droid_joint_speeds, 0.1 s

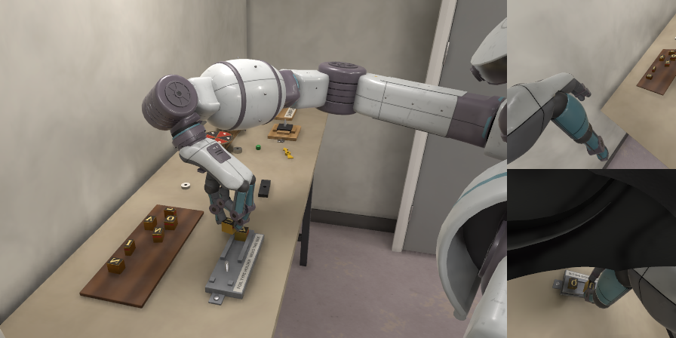R joints 128 4 -85 83 128 -104 -102, 586 184 80, 0 2 -100, -99 -12 0, 9, tips 21 36 153, 24 76 155, 9 56 78. L joints 40 77 43 105 82 -102 6, 542 649 265, 0 0 -100, -100 0 0, 119, tips 21 14 152, 30 -130 154, 6 -130 154. Torso joints 282. Camera 152 637 519, 56 -68 -46, -77 -63 -1

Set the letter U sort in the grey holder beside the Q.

[0.21, -0.06, -0.37, 0.04, 0.14, -0.01, -0.73, 1.00, 0.000, 0.000, 0.000, 0.000, 0.000, 0.000, 0.000, 0.000, 0.000, 0.00, 0.02, -0.01, -0.01, 0.01, 0.01, 0.01, 0.00, 0.000, 0.000, 0.000, 0.000, 0.000, 0.000, 0.000, 0.000, 0.000, -0.004]
